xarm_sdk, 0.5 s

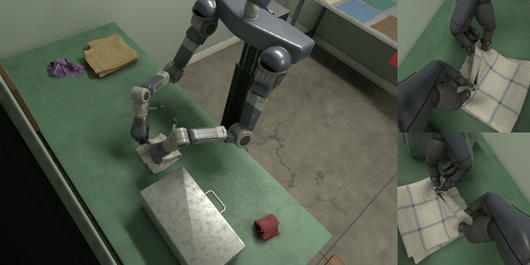R 536 -41 869, -22 4 -98, 78 61 -15, 0, tips 14 49 121, 20 58 126, 4 53 123, -13 50 122, -28 53 109. L 531 70 867, -22 -4 -97, -78 61 15, 0, tips 19 -47 122, 23 -57 126, 4 -53 125, -13 -48 122, -27 -50 109. Base. Camera 936 664 2041, -43 -40 -80, -77 63 10
right.set_servo_cartesian([535.6, -40.9, 869.1, -171.5, -9.6, 126.7])
right.set_gripper_position(0)
right.move_thumb(14.2, 49.1, 120.6)
right.move_index(20.3, 58.4, 126.1)
right.move_middle(3.8, 53.4, 123.2)
right.move_ring(-12.5, 50.3, 121.6)
right.move_little(-27.6, 53.1, 109.2)
left.set_servo_cartesian([530.6, 70.3, 866.7, 171.0, -9.5, -126.4])
left.set_gripper_position(0)
left.move_thumb(18.7, -46.9, 121.7)
left.move_index(23.3, -57.3, 126.4)
left.move_middle(4.2, -53.1, 125.1)
left.move_ring(-12.8, -48.5, 121.9)
left.move_little(-27.5, -50.4, 109.1)
base.move(0.0, 0.0, 0.0)

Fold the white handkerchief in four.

right.set_servo_cartesian([552.0, -43.2, 852.2, -166.8, -12.6, 126.2])
right.move_thumb(18.8, 67.1, 111.1)
right.move_index(19.6, 39.5, 118.2)
right.move_middle(4.4, 49.2, 121.2)
right.move_ring(-12.6, 50.2, 121.7)
right.move_little(-27.5, 53.8, 109.2)
left.set_servo_cartesian([545.5, 68.9, 850.0, 167.0, -12.6, -125.6])
left.set_gripper_position(4)
left.move_thumb(18.4, -67.8, 110.6)
left.move_index(20.2, -38.9, 119.0)
left.move_middle(4.5, -46.2, 121.4)
left.move_ring(-12.8, -49.3, 121.9)
left.move_little(-27.0, -51.1, 109.0)
base.move(0.1, 0.1, 0.0)
